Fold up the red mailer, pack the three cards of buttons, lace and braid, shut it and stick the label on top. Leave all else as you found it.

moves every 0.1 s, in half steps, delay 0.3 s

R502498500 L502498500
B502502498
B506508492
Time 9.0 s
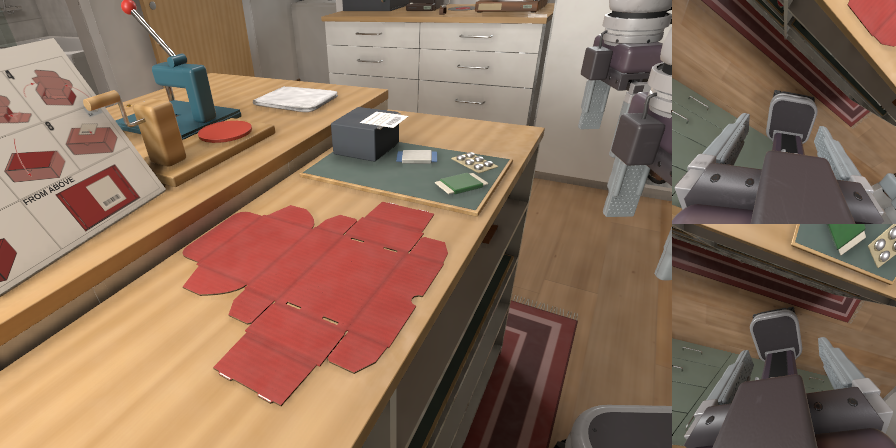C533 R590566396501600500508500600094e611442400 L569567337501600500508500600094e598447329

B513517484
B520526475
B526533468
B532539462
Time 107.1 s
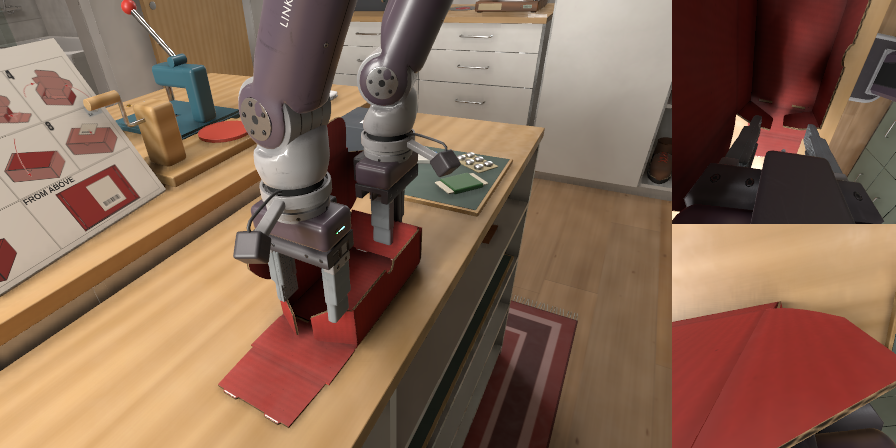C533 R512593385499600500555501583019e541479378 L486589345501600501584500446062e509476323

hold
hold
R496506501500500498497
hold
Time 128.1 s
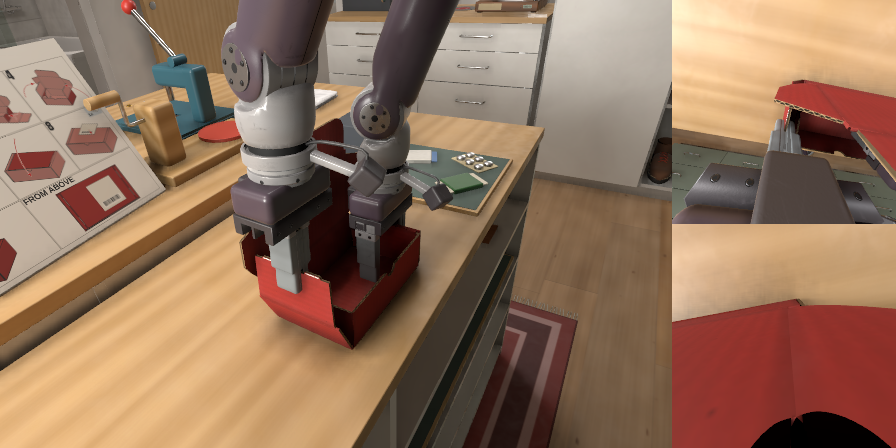C533 R509602380499600498556502583063e537487376 L482579344496600495555506583002e512470321

L495502503509502493500
L489504494516500488500
L472502470518500486500
L455498447520500487500
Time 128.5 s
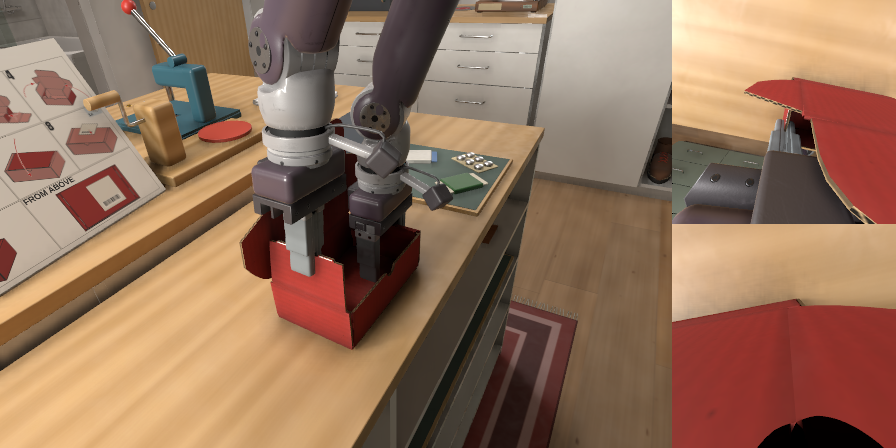C533 R509602380499600498556503583063e537487376 L485578348495600493556509583013e514470323

L447500434520500485500
L445508432518500484478
L447534430520500485500
L454560437522500485500
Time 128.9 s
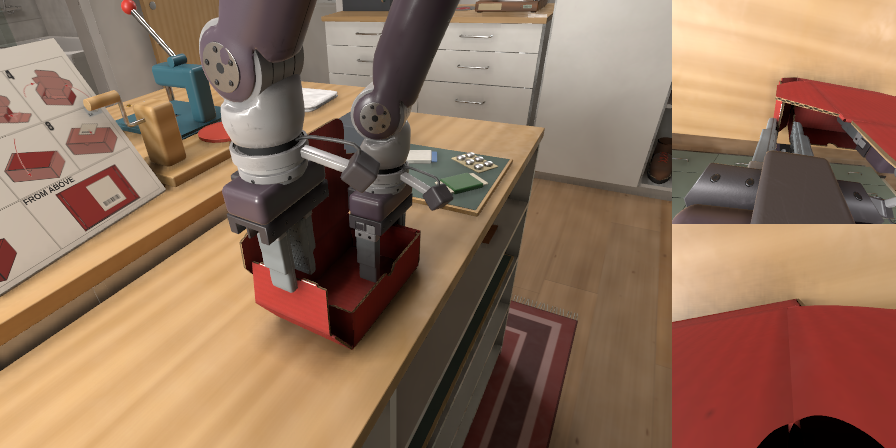C533 R509602380499600498556503583064e537487376 L481577341503600506556493583022e509468315

L482580471525500483500
L507586509525500483500
L522574531522500485500
Re506486485 L523556536520500489500e487522494
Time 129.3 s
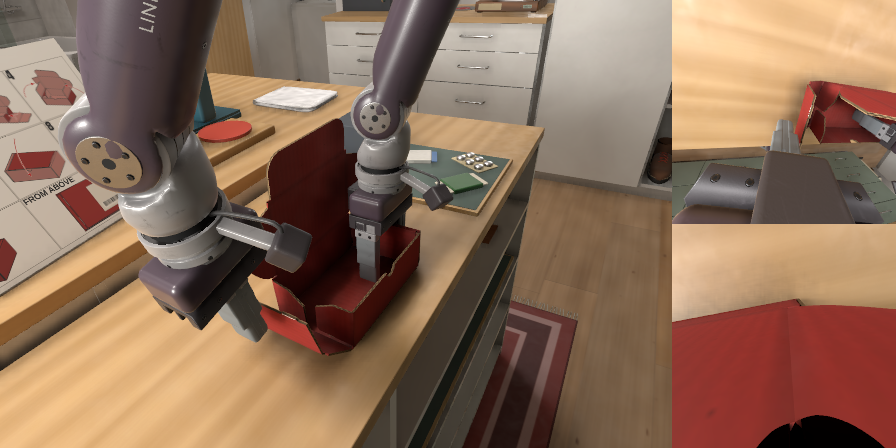C533 R509602380499600498556503583063e537487376 L472583326515597522554474580000e497475302

L515534524513500494500
hold
hold
hold
